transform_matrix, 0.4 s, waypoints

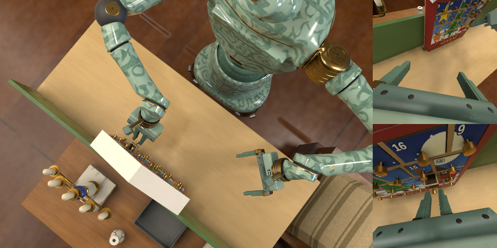R 624 -89 175, 57 0 -82, 0 -100 0, 18. L 500 262 250, 53 -47 -71, -66 -75 0, 110. Base. Camera 569 84 1335, -8 -6 -100, -62 79 0
right matrix: 0.824 0.004 0.567 0.624 0.003 -1.000 0.002 -0.089 0.567 0.000 -0.824 0.175; gripper: 0.018
left matrix: 0.528 -0.663 0.530 0.500 -0.467 -0.749 -0.471 0.262 0.709 0.001 -0.705 0.250; gripper: 0.110
base: 0.000 0.000 0.000

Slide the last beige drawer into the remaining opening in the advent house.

right matrix: 0.825 0.003 0.566 0.629 0.003 -1.000 0.002 -0.088 0.566 0.000 -0.825 0.175
left matrix: 0.528 -0.663 0.530 0.500 -0.467 -0.749 -0.470 0.261 0.709 0.001 -0.705 0.250
